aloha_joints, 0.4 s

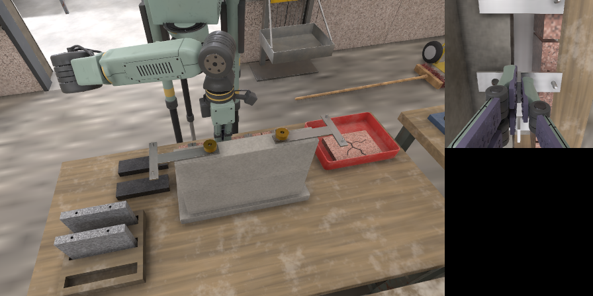R joints 44 104 -66 125 -64 100 -19, 550 133 193, 0 0 -100, -96 -26 0, 3. Torso joints 598. Base. Camera 1032 190 711, -66 -8 -75, -8 100 -4
[0.768, 1.823, -1.157, 2.183, -1.119, 1.747, -0.327, 0.03, 0.598, 0.000, 0.000, 0.000]

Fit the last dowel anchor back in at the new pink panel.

[0.771, 1.818, -1.162, 2.190, -1.127, 1.742, -0.325, 0.00, 0.598, 0.000, 0.000, 0.000]
